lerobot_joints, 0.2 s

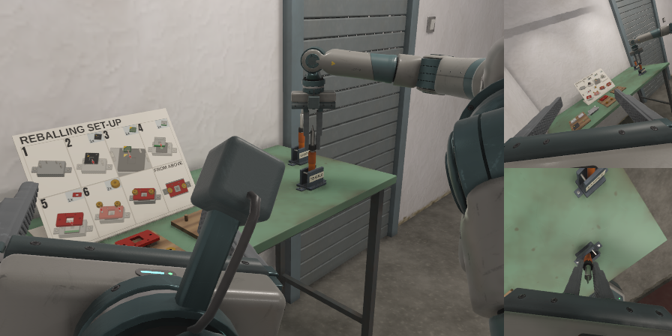R joints 78 64 -72 83 -96 97 81, 616 -537 934, 0 0 -100, -89 -45 0, 22. L joints -24 41 79 133 124 -73 137, 338 445 1171, 78 -62 -7, -61 -73 -30, 128. Torso joints 675. Base. Camera 86 655 1316, 50 -80 -33, -85 -53 -2
{"right_j1.pos": 78.3, "right_j2.pos": 63.6, "right_j3.pos": -71.7, "right_j4.pos": 82.9, "right_j5.pos": -96.3, "right_j6.pos": 97.1, "right_j7.pos": 81.0, "right_grip.pos": 18, "left_j1.pos": -23.8, "left_j2.pos": 41.0, "left_j3.pos": 78.6, "left_j4.pos": 133.4, "left_j5.pos": 124.5, "left_j6.pos": -72.6, "left_j7.pos": 137.5, "left_grip.pos": 100, "t1.pos": 675.3, "forward.pos": 0.0, "left.pos": 0.0, "turn_left.pos": 0.0}

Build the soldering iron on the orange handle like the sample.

{"right_j1.pos": 77.2, "right_j2.pos": 63.5, "right_j3.pos": -70.3, "right_j4.pos": 83.0, "right_j5.pos": -96.7, "right_j6.pos": 97.5, "right_j7.pos": 117.1, "right_grip.pos": 1, "left_j1.pos": -23.8, "left_j2.pos": 41.1, "left_j3.pos": 78.6, "left_j4.pos": 133.4, "left_j5.pos": 124.5, "left_j6.pos": -72.6, "left_j7.pos": 137.5, "left_grip.pos": 100, "t1.pos": 675.1, "forward.pos": 0.0, "left.pos": 0.0, "turn_left.pos": 0.0}
